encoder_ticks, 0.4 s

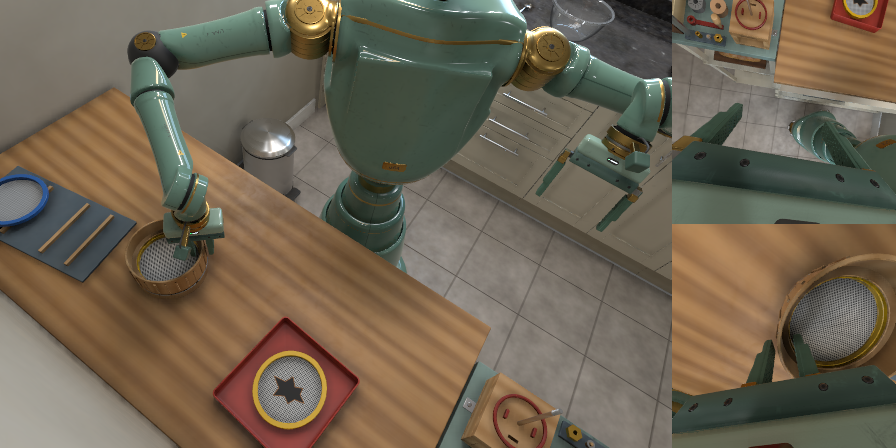R joints 70 74 -83 103 -127 89 -12, 412 -422 69, 1 -1 -100, 27 -96 1, 27. L joints 68 76 -35 135 -121 114 -15, 367 288 322, 34 -21 -92, -55 -83 -1, 110. Torso joints 385. Base. Camera 849 -188 891, -55 6 -83, -7 99 12
2842,2888,1099,3215,598,3055,1914,27,2818,2918,1654,3588,666,3346,1883,110,385,0,0,2048

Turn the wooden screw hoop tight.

2832,3000,1071,3264,643,2994,1342,27,2819,2918,1653,3588,665,3346,1883,110,385,0,0,2048
